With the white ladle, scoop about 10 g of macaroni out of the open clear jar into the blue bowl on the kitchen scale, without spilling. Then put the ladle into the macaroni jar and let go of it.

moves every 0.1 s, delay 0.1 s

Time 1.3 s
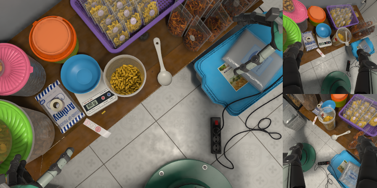C584 R569656300439579496513515598126t500425646i512574647m488574647e629555263 L442655228509576564594472519126t500575645i512426647m488426647e430554142

hold
R500502499499501500500
R502506498498504501500
R504513497497508501500
R507520496495512502500
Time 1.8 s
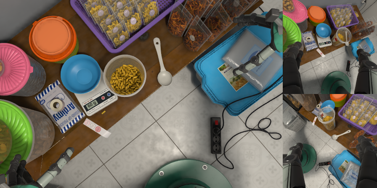C584 R570660299438578498520519596126t500425646i512574647m488574647e630557263 L442655228509576564594472519126t500575645i512426647m488426647e430554142

R509526496494515502500
R509529494493516503500
R509530492493517503500
R509531490492518502500
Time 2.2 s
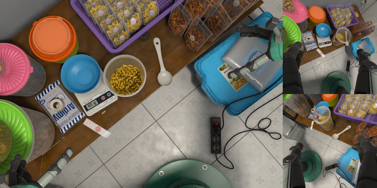C584 R573670297435576504539529588126t500425646i512574647m488574647e638567261 L442655228509576564594472519126t500575645i512426647m488426647e430554142

R508530490492518502500
R508530490493517502500
R506529490493517502500
R505529490493517503500
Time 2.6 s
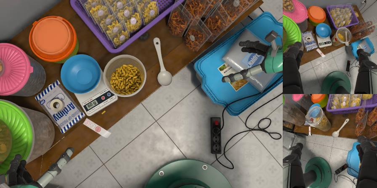C584 R576683293434574513558540571126t500425646i512574647m488574647e646579258 L442655228509576565594472519126t500575645i512426647m488426647e430554142

R505530491493518503500
R502531490492517502500
R500532490492517502500e506531491
R500531490493517502500e506532489
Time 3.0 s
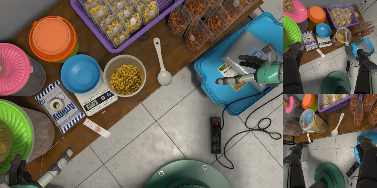C584 R577697289435573521572550549126t500425646i512574647m488574647e651593253 L442655228509576564594472519126t500575645i512426647m488426647e430554142

R501527492494516502500e505528489
R499520493495512502500e502521493
R499517494495510501500e500516496
R499515494496509501500e498513498
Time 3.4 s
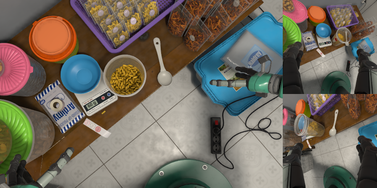C584 R577706286438573528578555530126t500425646i512574647m488574647e652604250 L442655228509576564594472519126t500575645i512426647m488426647e430554142

R498515494496509501500e498513499
R498515495496509502500e497513500
R498516495496509502500e496514501
R498518495496510501500e494515501
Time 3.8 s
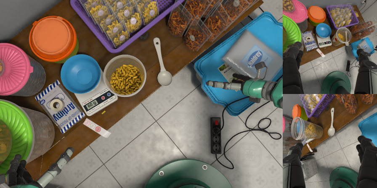C584 R576713284439573532579559516126t500425646i512574647m488574647e651609249 L442655228509576564594472519126t500575645i512426647m488426647e430554142

R496524493494513501500e490519502
R494528493493516502500e484522506
R492531494493518503500e477522512
R491532493492518503500e470522517
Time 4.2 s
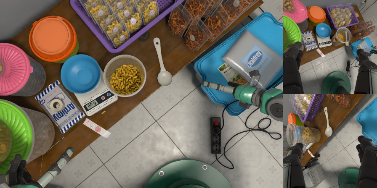C584 R573724281445574537578562493126t500425646i512574647m488574647e644618253 L442655228509576564594472519126t500575645i512426647m488426647e430554142

R489531494492518502500e464521518
R488531494493518502500e460521516
R486531495493518503500e459522509
R485531496493517503500
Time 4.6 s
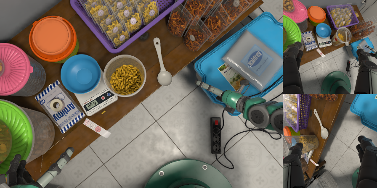C584 R569738279452577542571563467126t500425646i512574647m488574647e628627259 L442655228509576564594472519126t500575645i512426647m488426647e430554142

R485533499494515502500
R484534505495514501500
R482537508495512501500
R481539509496510501500
